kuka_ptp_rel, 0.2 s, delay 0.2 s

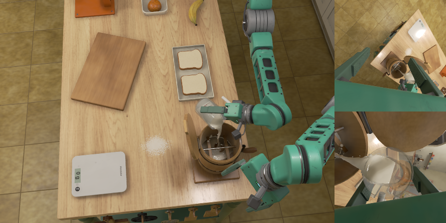R joints -42 -20 53 63 -4 -143 45, 410 -135 263, 32 -81 -50, 43 -35 84, 77. L joints -6 29 39 59 142 141 -54, 625 108 456, 27 -29 -92, -26 -94 22, 104. Torso joints 562. Base. Camera 905 112 1402, -32 -29 -90, -64 76 -2

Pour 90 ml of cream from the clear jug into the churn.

R: GRIP(67.0)
